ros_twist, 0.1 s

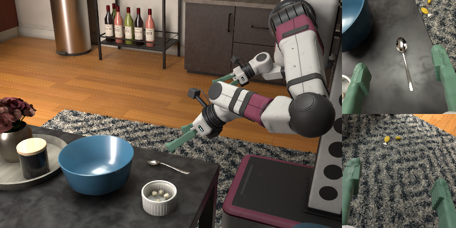R 360 -262 486, 78 38 -50, 42 -91 -3, 100. L 315 312 566, 74 -3 -67, -4 -100 0, 89. Camera -12 1198 1119, 33 -83 -45, -93 -37 0

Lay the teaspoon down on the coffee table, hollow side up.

right_twist: {linear: {x: 0.000, y: 0.000, z: 0.000}, angular: {x: 0.00, y: 0.00, z: 0.00}}
right_gripper: {position: 0.100}
left_twist: {linear: {x: 0.000, y: 0.000, z: 0.000}, angular: {x: 0.00, y: 0.00, z: 0.00}}
left_gripper: {position: 0.100}
